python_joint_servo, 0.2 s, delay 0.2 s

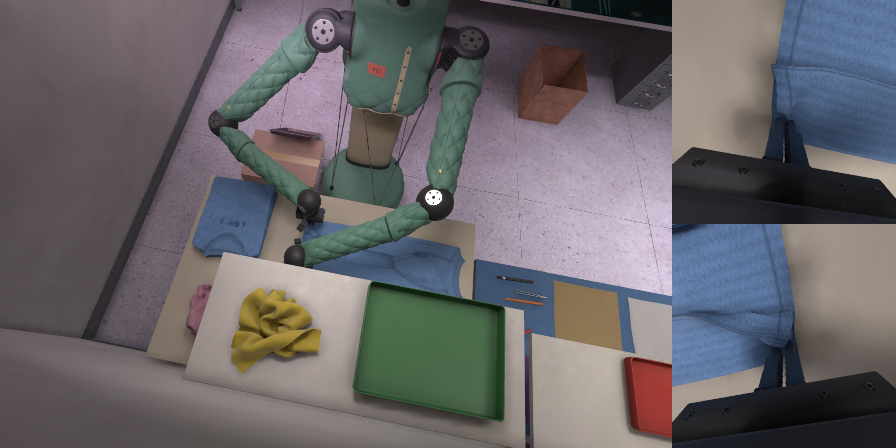R joints 35 47 -60 118 -127 93 60, 597 -204 16, 0 1 -100, -1 -100 -1, 6. L joints 79 1 -108 66 -93 68 -112, 819 -204 16, 0 0 -100, 0 100 0, 4. Torso joints 738. Camera 1159 -47 1434, -38 -3 -93, -18 98 4
right.servo_j([0.618, 0.826, -1.039, 2.060, -2.210, 1.628, 1.047])
right.gripper.move(0.006)
left.servo_j([1.381, 0.012, -1.892, 1.153, -1.631, 1.194, -1.962])
left.gripper.move(0.004)
torso.move(0.738)

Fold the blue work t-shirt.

right.servo_j([0.629, 0.867, -1.014, 2.094, -2.170, 1.642, 1.040])
right.gripper.move(0.000)
left.servo_j([1.405, -0.006, -1.877, 1.158, -1.617, 1.221, -1.947])
left.gripper.move(0.000)
